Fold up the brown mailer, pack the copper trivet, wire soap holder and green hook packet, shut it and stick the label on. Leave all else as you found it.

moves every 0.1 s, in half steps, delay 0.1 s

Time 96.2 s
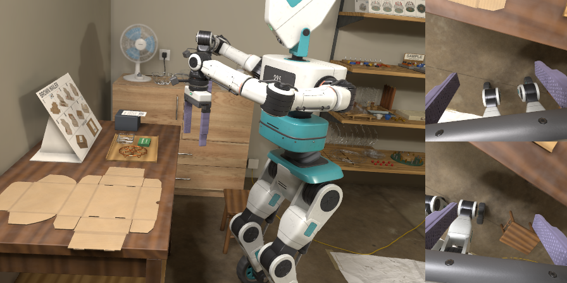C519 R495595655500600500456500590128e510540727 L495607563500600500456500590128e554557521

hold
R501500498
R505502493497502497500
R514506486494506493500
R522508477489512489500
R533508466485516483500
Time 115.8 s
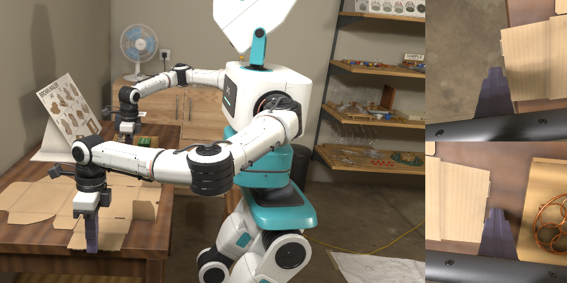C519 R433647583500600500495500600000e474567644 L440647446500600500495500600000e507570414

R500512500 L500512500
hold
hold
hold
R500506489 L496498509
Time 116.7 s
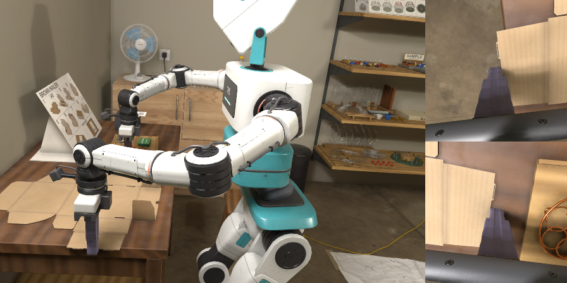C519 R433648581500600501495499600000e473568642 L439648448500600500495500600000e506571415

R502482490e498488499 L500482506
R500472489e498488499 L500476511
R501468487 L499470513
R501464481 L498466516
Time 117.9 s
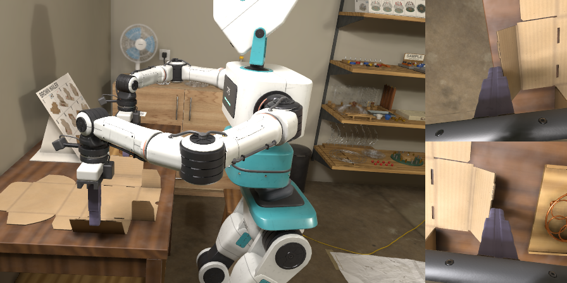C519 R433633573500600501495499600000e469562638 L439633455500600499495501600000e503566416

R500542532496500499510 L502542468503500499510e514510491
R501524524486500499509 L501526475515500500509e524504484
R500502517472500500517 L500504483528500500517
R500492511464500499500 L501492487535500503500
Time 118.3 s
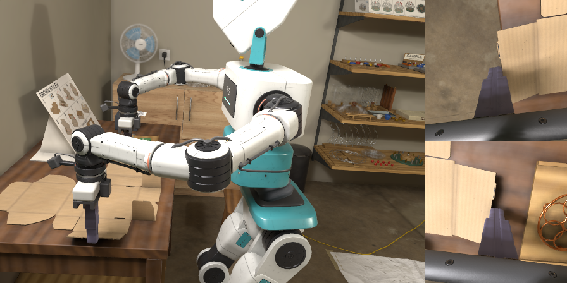C519 R433641580501600496495504600000e474565645 L439641448500600505495495600000e507568413

R500492506462500498521 L500492494537500504530
R499494497462500498500 L499496502538500502500
R499498491466500499500 L498498510534500501500
R500500494478502500500 L499500508521500502500
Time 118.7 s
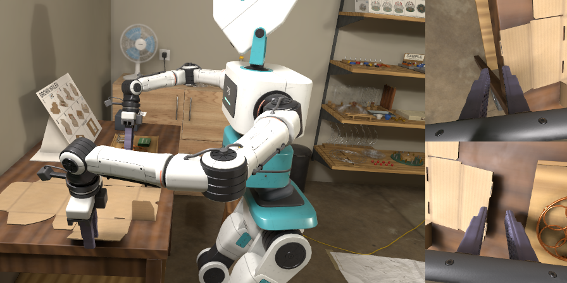C519 R433639581502595468495532595030e485567655 L439639447498595532495468595030e514570410

hold
R501500498
hold
hold
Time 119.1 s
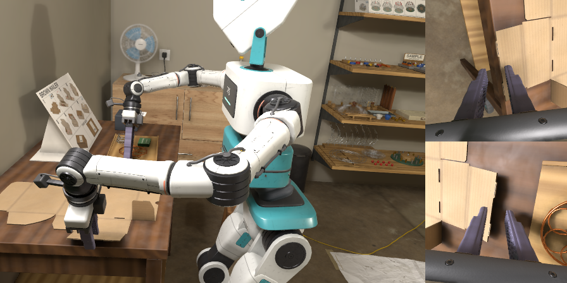C519 R433639580502591459496541591030e487568657 L439639448498591541496459591030e515572409

hold
R501520487494500500500 L499518514509500499500
R502536473487500499500 L498536527515500500500
R500530468489500500500e492508493 L497532533
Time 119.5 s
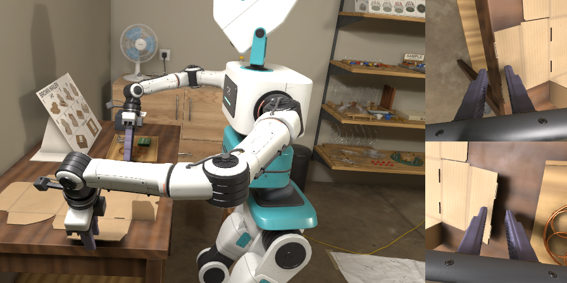C519 R433642578502590456496544590030e487569657 L439642450498590544496456589030e515573409

R501510466e485502488 L497510533
R500486472 L500488528500500500500
R501472477 L499474523
R501472470 L500472528
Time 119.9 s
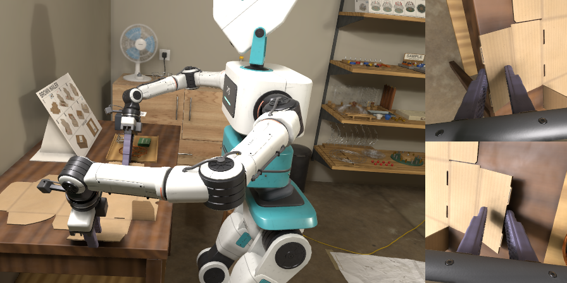C519 R433642571502588453496547588031e485571655 L439643457498589546496453588030e513575411

R502480462500500500497 L500478539500500500497
R502478456 L498478544
R502472456 L498474542
R501464464503500499500 L499464534496500499500
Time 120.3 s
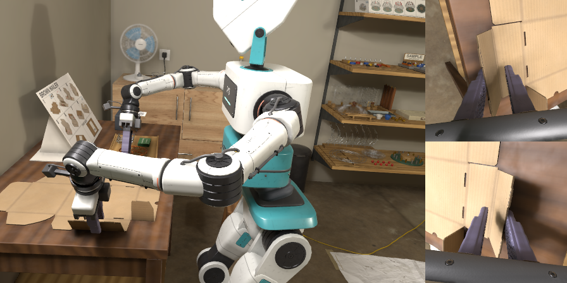C519 R433637563502589454496547588028e482570652 L438637465498589546496454589030e512573411

R500456474507500498500 L500456528494500500500
R500456472511500500500 L497456529491500501500
R501462464514500501500e464470462 L499462536487500499500
R502476458519500501500 L498476542483500500500
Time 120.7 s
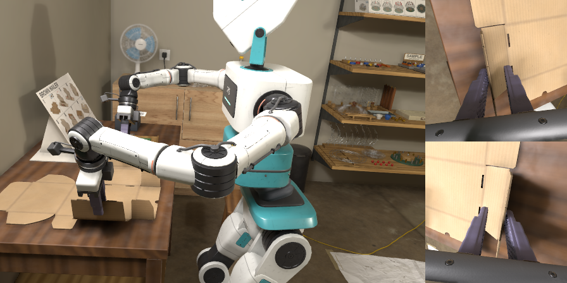C519 R434628556502591459496541591028e476567647 L438628472498591540495459591028e509570413

R501488453521500502500 L499490547479500498500
R503506454521500502500 L499506547479500498500e456482534
R501520460519500501492 L497518540481502499492
R500522478513500499500 L498522521487502499500
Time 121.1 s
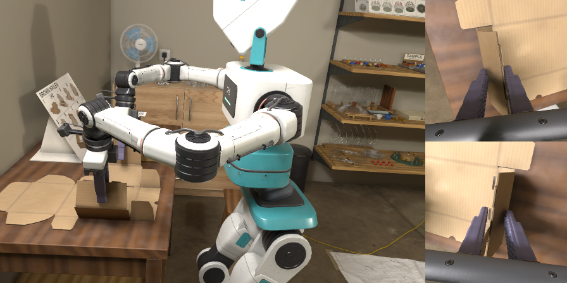C519 R434626547501597475496525597028e467561634 L438626481499597526495474597028e500566419

R500520496507500498483 L500524506494500500490
R499520504503500499500 L501526498496500499490
R500514506502500501500 L501518498498500499492
R500516504
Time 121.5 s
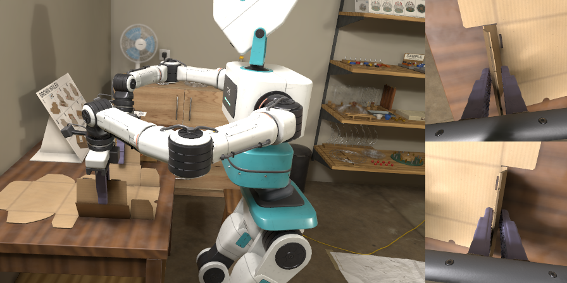C519 R434628546501598480496520598012e464561628 L438629482499598519495481598012e497565422

L499506497
R500514500501500498494 L498506499501500498488
R500514500501500498494
R501514498498498499495
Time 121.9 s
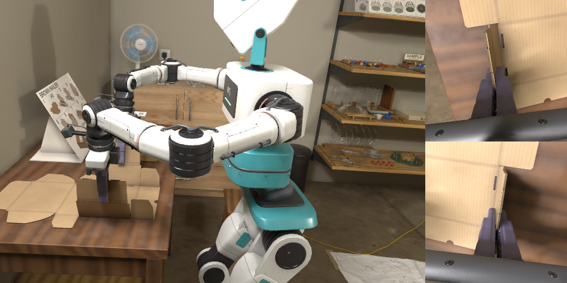C519 R434629547500598482496518598004e464561628 L438630482499598518495482598003e497565422

hold
hold
hold
hold
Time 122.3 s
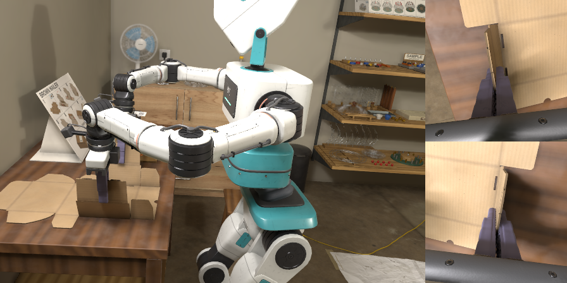C519 R434629547500598481495519598003e464561628 L438630482499598518495482598003e496565422

hold
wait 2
R499524519507500498500 L501516481496500499500
R499534536513500499500 L500526463490500498500
R499544540517500500500 L501534460484500498500
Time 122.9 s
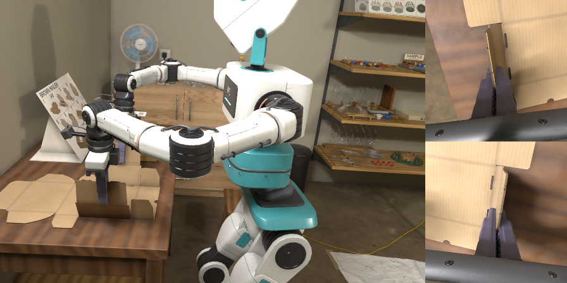C519 R434629549500599484495516599002e464561628 L438631479499599516495484599003e497565422

R499552534522500500500 L500538463477500497500
R500552522528500500500 L499540470470500499500
R500548511532500500500e477498444 L500538478465500497500
R500538504534500501500 L500534489464502499500
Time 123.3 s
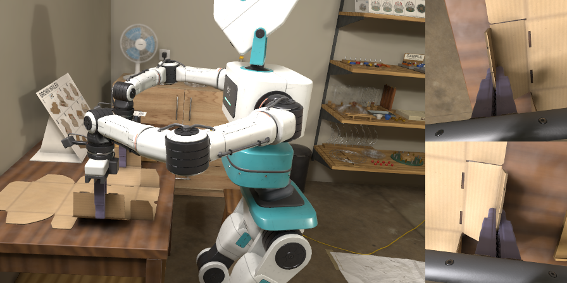C519 R434637557499600505495494600002e462561625 L438638471500600495495505600003e495566424

R503526499528500500522 L500524496470502499522
R502506494503500499500 L501506503496500499500
R502490490477500497526 L502490507522500500526
R502490490477500497500 L502488507522500500500
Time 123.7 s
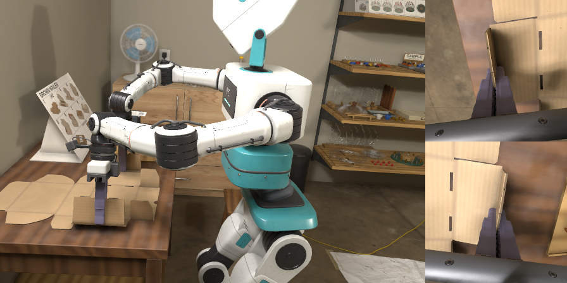C519 R433640558498598518495482598002e459560614 L438640470501598482495518598003e489566430

R500498494488500497500
hold
L499502497
hold
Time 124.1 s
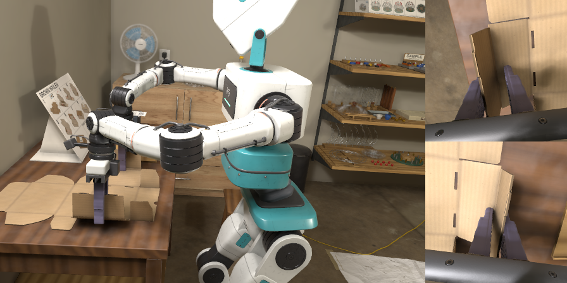C519 R434639557499599510495490599023e461561620 L438639471501599489495511599029e492566427

R500494500 L500494500502500501500
R501456498494500500500 L499456502508500501500
R501414496487500499496 L499414504513500501496
R500394500487500499500e512456529 L499394502513500501500
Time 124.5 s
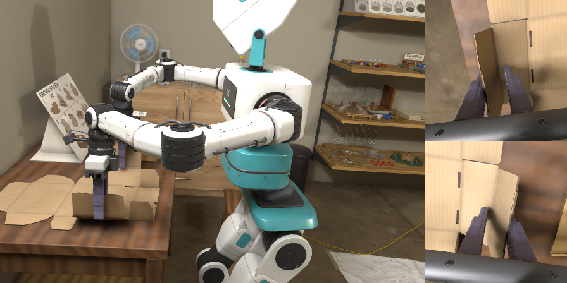C519 R434632557500600507495493600028e461559621 L438632471500600493495507600029e493564426

R492402503489500500485e510458519 L493402497511500500485
R457438506e503472499 L459438490
R419476509498500499486 L422476484503500499472
R399500510 L399500484
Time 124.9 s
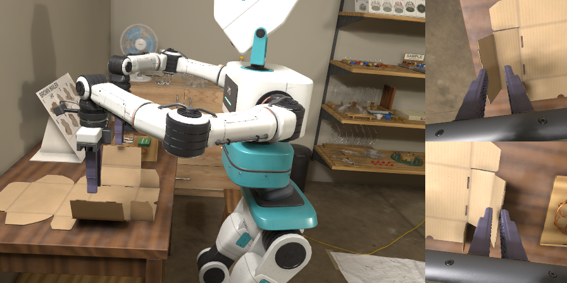C519 R427615558499600500495500600003e463551625 L432615470500600500495500600029e493556425

R401516510 L402514482
R430548509 L431548485
R461582506 L459582488
R483602506e494542493 L482602491
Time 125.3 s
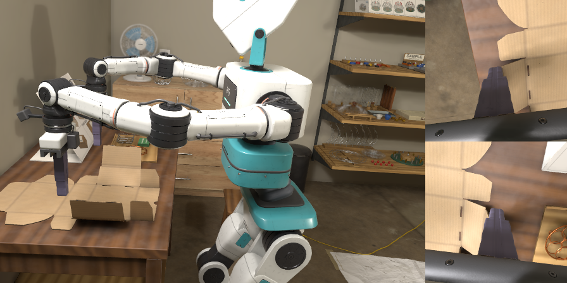C519 R410622559501600500495500600000e460554616 L414622467501600501495499600000e484558438

R493598506e500538500 L494600493
R499560504 L499562497
R502522501
hold
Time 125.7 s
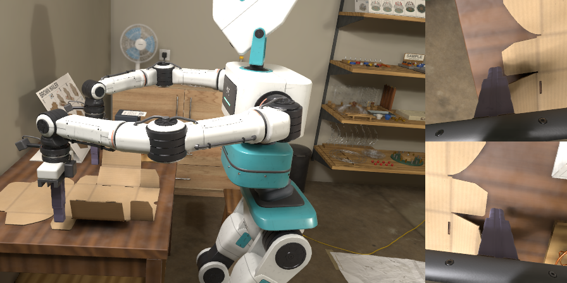C519 R408638560500600500495500600000e459562615 L413638466500600500495500600000e483566440

R500500500
hold
R498504499 L498506499
R495530496 L496530499
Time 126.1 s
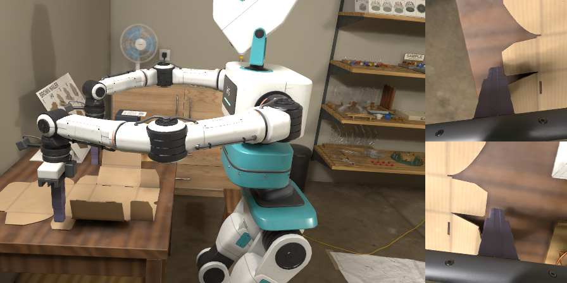C519 R408638560500600500495500600000e459562615 L413638465500600500495500600000e484566440

R490554492 L494556500
R491550494 L494552500
R497532497500500500500 L497532501
R500514494 L499512508
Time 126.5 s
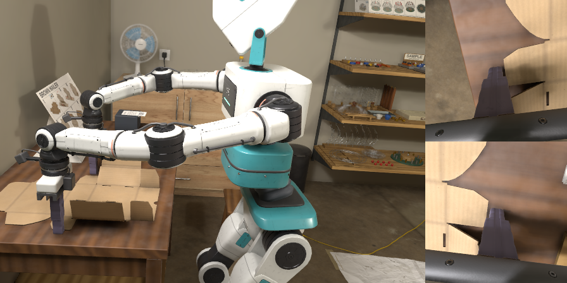C519 R407647559500600500495500600000e459567612 L412648465500600500495500600000e483570442

R503504488 L501504513
R510504487500498500500 L513504511500498500500
R517504490498496499500 L525504503501496498500
R522504494498496499500 L532504500501496498500
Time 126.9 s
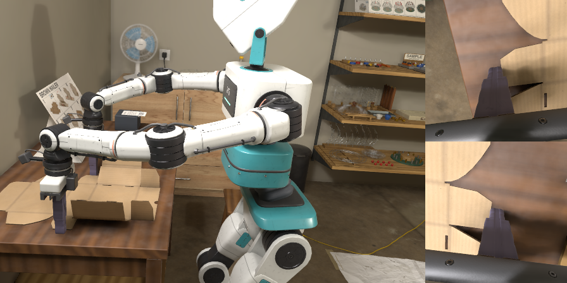C519 R407648558499600501494499600000e459568611 L413648467499600500494500600000e483571442

R522504494498496499500 L532504502
R516496493 L520496504501498498500
R509488493 L507488505
R504476491 L499478508
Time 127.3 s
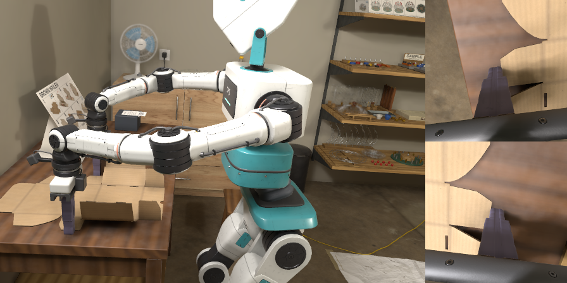C519 R410647558499600500492500600000e459568614 L418648467500600499492501600000e486571436

R502470490 L497470512
R501466486e495478491 L499466514
R502466479 L497464518
R501466475 L497466525
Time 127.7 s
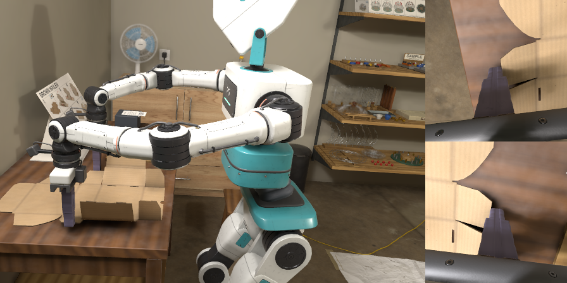C519 R411641556500600501492499600000e459565613 L418642468500600499491501600000e486568436

R503472477496500499500 L497472525504502500500
R500490494486500499500 L498488506516502502500
R499508513473500498500 L500508485527500502500
R499516523467500497500 L501516475532500502500
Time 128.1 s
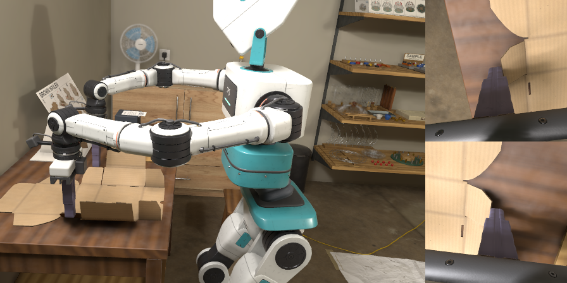C519 R411637555500600494492506599000e459563614 L418638470500600507492493599000e486567436

R499518523467500497500 L500516478533500503500
R499524514467500497500 L500522485533500503500
R500528504468500498500 L498530493532500502500
R499530502468500498500 L499532497531498504500
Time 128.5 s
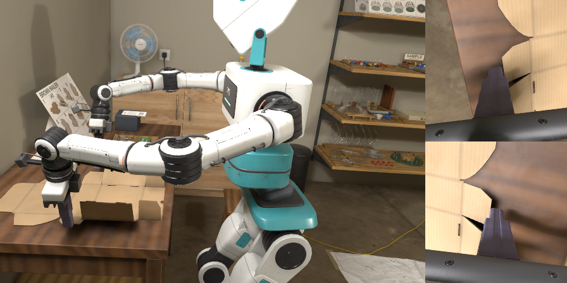C519 R411642558502595469493531595000e464570628 L418642466498595531493469595000e492573428

R500528500471500497500 L500528500529498503500
R499518491481500499500 L499518508518500503500
R501504481 L498504521
R503494477e493492491 L499494523
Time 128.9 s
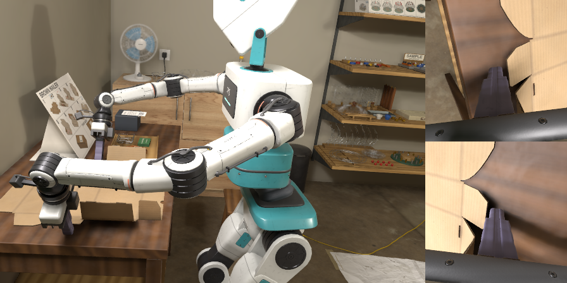C519 R411647557504588453493547588000e468577633 L418647467496588547493453588000e495579427

R502484479 L498486521
R501474475 L497474523
R503468467 L498468532
R504466458 L497466540
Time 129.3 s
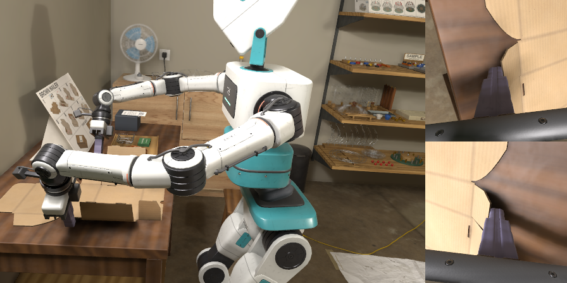C519 R411642553503588453493547588000e467575631 L418643472496588546493453588000e494578427

R505466450 L497466551
R505476439 L495476561
R505492433 L495492567
R504508431 L494510569
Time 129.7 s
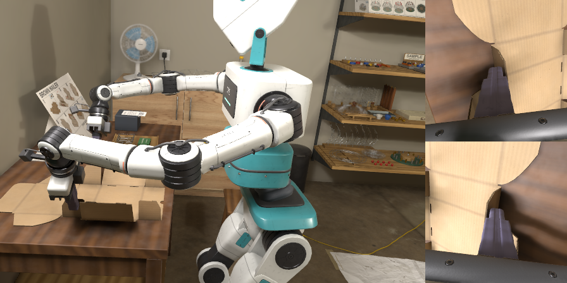C519 R412637541504588453493547588000e464573626 L417636483496588547493453588000e492575429

R504524435e484504453 L496526565
R505538444500500500500 L496538559
R503544454 L496544548
R502532473 L499532525
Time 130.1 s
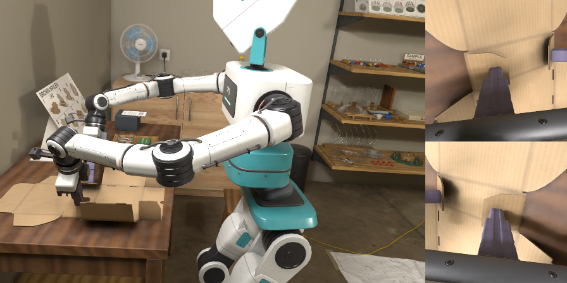C519 R413643528504588453493547588000e461574616 L416643497496588546493453588000e488578436

R500506494 L500508506
R498472516506500500500 L501486492496500499500
R499442534513498501510 L503468482493500497500
R503440536515490506508 L504454474492500499500
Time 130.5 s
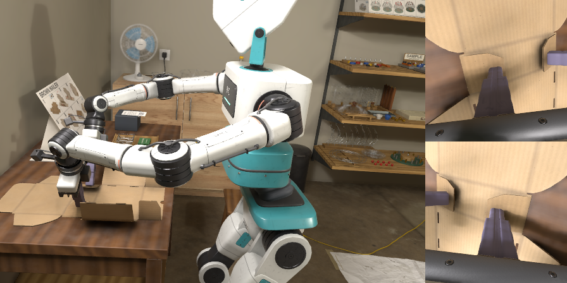C519 R413640528504590456493544590000e460574613 L416643498497589545493455589000e487579438

R510458523514482508512 L508454475491500501510
R511472515515476506500 L510462480487500499509
R512476513514474508508 L516470487484500498515e498466493
R513478511514472508500 L522472489481500499500
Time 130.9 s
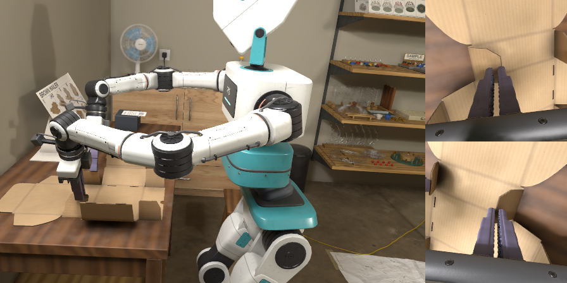C519 R415631533504594467477533592006e459567614 L418634493497593537492463593010e487572435

R515478512514472508517 L525470491481500499513
R515478512514474508500 L523472490484500498500
R515478512514474508506e497470492 L523472492484500498508
R513476511514474508500 L524472493482500497500
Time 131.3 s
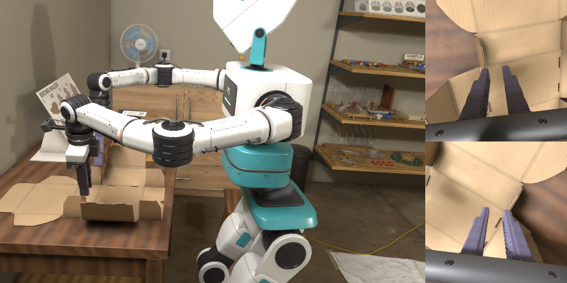C519 R418627536503597478457521588030e459562613 L423627491498597524492476597030e487566434

R513478511514474508500 L523474492482500497500
R508488507509484506500 L513484494
hold
hold
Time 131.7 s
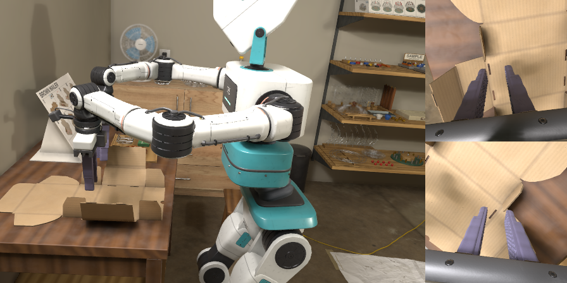C519 R420623538501599486443512581030e458557612 L427623489499599514492486599030e487561434

hold
R518500503502486501514 L516506515494502500506
R535500505505472504527 L528512526489500500512
R540500507507466505500 L532514532489500500500
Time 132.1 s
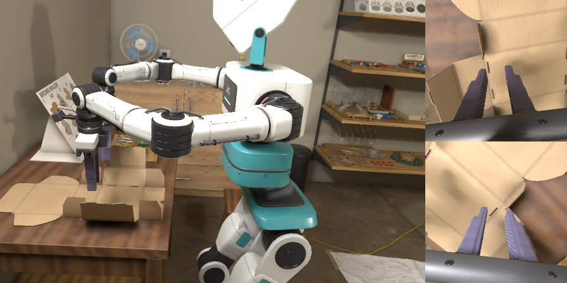C519 R423623538501599487437511577030e459557612 L429624491499599511492489599031e486561434

R540500507507466505540 L533514530490500498508
R538500507505466504520 L531516530490500498500
R540500507505468504514 L529518531489500500515
R540500507505468504500 L527524530492500499500
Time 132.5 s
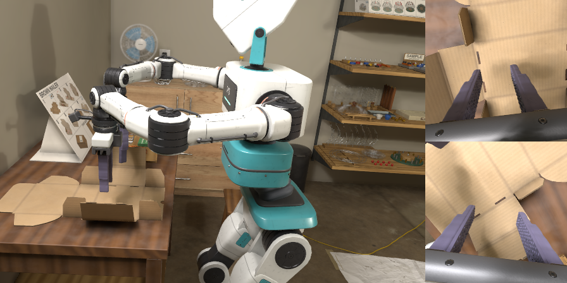C519 R431623540500600492419505559081e459556615 L436627498500600503492497600059e484561438

R540500507507466503514e502490505 L521530528494500498516
R538500507507466503500e502488505 L516536526496500499500
R538500507505468504513e502492505 L512540524497500501517
R540500507505468504500 L510540523
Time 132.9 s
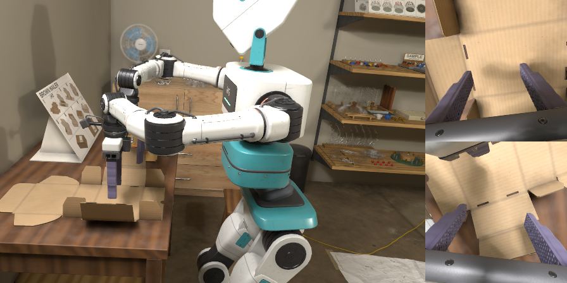C519 R440623542498600496407499536108e460555617 L440634504500600498492502600090e482563443

R540502507505466504511 L509540521498500499503
R541506505505466504500 L505536515
R542514504505468504503 L503532510
R546526499504468506500 L501526503
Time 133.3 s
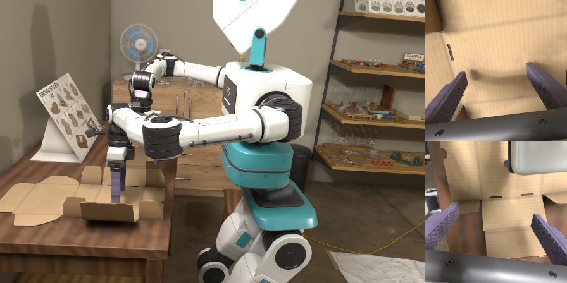C519 R449624543494600499401495511125e460554619 L442643508501600497492503600100e480568446

R546540497503470508500 L500522500
R534550496502480505500 L500522500
R516556498501490503500 L500520500
R504560500 L501524498
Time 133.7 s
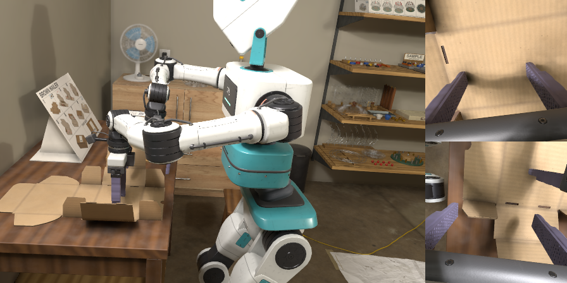C519 R457633543490599500401490492125e460558618 L442647509500600498492502600099e481570447

R496556499e499522497 L501530498
R489522500 L501530498
R485486500
R481472499 L501530498
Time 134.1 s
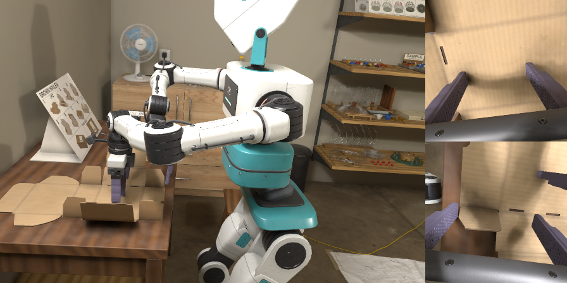C519 R457641543489599500401489491125e460562617 L442647509500600500492500600099e481571446

R479472498
R472470500
R464468499
R453470499
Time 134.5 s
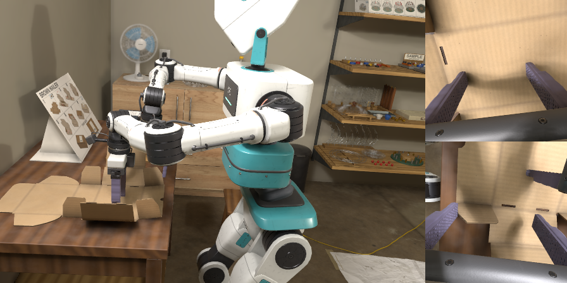C519 R454634542491600500401491491127e460559617 L441647509500600500492500600099e481571446

R445476498
R439484497
R437494496
R435504496
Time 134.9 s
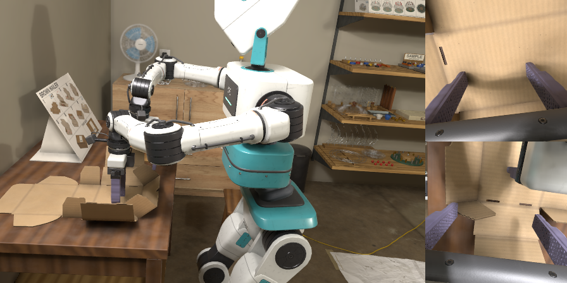C519 R444628541492600500401492491127e460556616 L441647509499600500491500600099e481571446

R434514498
R438522499
R444524499e498504493
R465520501
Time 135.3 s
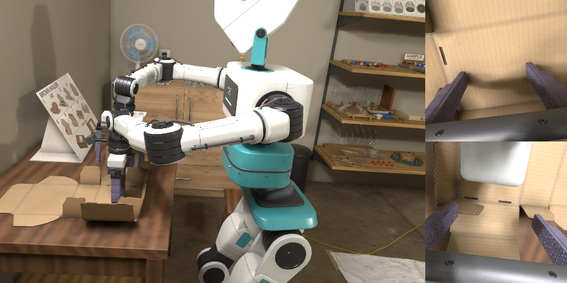C519 R432629540492600499401492492125e459557613 L441647509499600500491500600099e481571446

R480514503500500504500
R463504500501500496500
R441496498501500487500
R444494495502500479500
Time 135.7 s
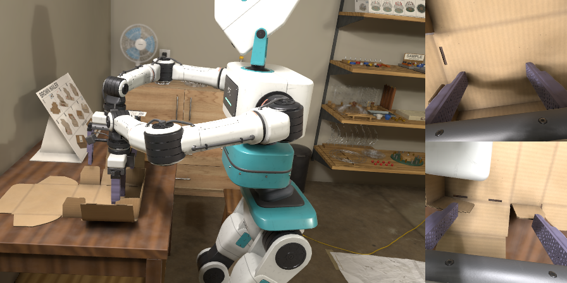C519 R426629540496600500400496492125e458557610 L441647509499600500491500600099e481571446

R460494497502500473500
R471498497503500471500
R480506496502500473500
R488526497501500481500
